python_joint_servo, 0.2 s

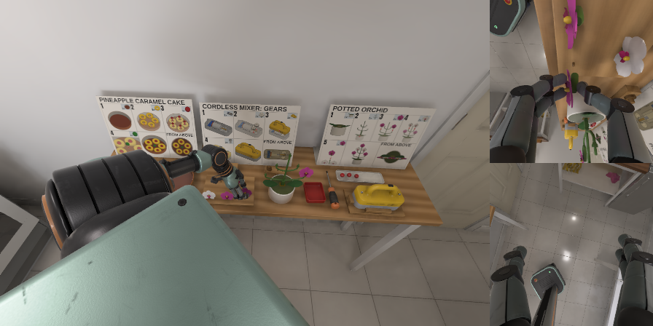R joints 43 92 120 -93 116 -42, 380 -495 640, 35 -30 -89, -45 -89 12, 126, tips 0 -75 146, 12 74 147, -12 74 147. L joints -16 46 87 68 -56 -145, 409 433 76, 32 -28 -90, 68 73 1, 13, tips 0 16 144, 12 -14 146, -12 -14 146. Torso joints 925. Base. Head 50 50. Camera 102 59 833, 41 49 -77, 77 -64 0
right.servo_j([0.758, 1.611, 2.100, -1.625, 2.022, -0.738])
right.gripper.move(0.126)
right.move_thumb(0.000, -0.075, 0.146)
right.move_index(0.012, 0.074, 0.147)
right.move_middle(-0.012, 0.074, 0.147)
left.servo_j([-0.273, 0.803, 1.525, 1.180, -0.969, -2.526])
left.gripper.move(0.013)
left.move_thumb(0.000, 0.016, 0.144)
left.move_index(0.012, -0.014, 0.146)
left.move_middle(-0.012, -0.014, 0.146)
torso.move(0.925)
base.move(0.000, 0.000, 0.000)
head.move(0.877, 0.872)

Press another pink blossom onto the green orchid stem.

left.servo_j([-0.312, 0.886, 1.618, 1.209, -0.965, -2.428])
left.gripper.move(0.000)
left.move_thumb(0.000, -0.015, 0.126)
left.move_index(0.012, 0.012, 0.133)
left.move_middle(-0.012, 0.012, 0.133)
head.move(0.875, 0.871)
